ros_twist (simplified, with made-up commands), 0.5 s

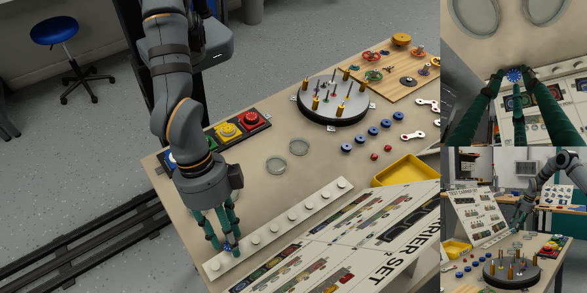R 695 -187 23, 40 2 -92, -43 88 -17, 43. Base. Camera 906 -279 616, -58 27 -77, 51 86 -8

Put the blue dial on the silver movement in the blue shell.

twist: {linear: {x: 0.001, y: 0.000, z: 0.000}, angular: {x: -0.02, y: -0.01, z: 0.06}}
gripper: {position: 0.030}
cmd_vel: {linear: {x: 0.000, y: 0.000}, angular: {z: 0.000}}
